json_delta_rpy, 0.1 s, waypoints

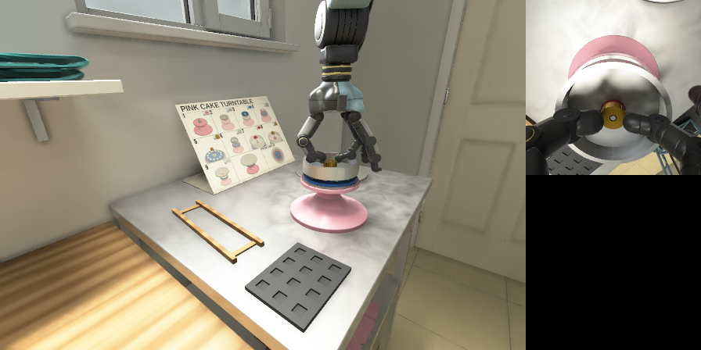R 636 -1 138, 1 0 -100, -66 -75 -1, 20, tips 0 -23 159, 30 94 176, 0 20 161, -30 95 177. Base. Camera 311 463 315, 73 -58 -35, -63 -77 -4

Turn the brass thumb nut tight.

{"arm": {"position": {"x": 0.1, "y": 0.2, "z": -0.2}, "rotation": {"roll": 0.0, "pitch": 0.1, "yaw": 1.5}, "grip": 0.03, "thumb": {"thumb_x": 0.0, "thumb_y": 10.3, "thumb_z": -6.6}, "index": {"index_x": 0.0, "index_y": 0.1, "index_z": -0.1}, "middle": {"middle_x": 0.0, "middle_y": -19.9, "middle_z": -10.9}, "ring": {"ring_x": 0.0, "ring_y": 0.5, "ring_z": -0.5}}}
